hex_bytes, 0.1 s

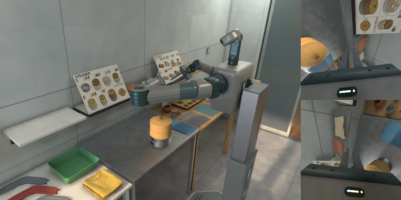R 205 665 1940, -73 63 28, 52 76 -39, 15. L -21 667 1659, -32 59 74, -52 -76 38, 15. Base. Camera 1126, 1 40 92, 100 -1 0

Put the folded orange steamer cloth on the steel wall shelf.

80C8127E2800800800E178097F07DE800800800E1B800800800
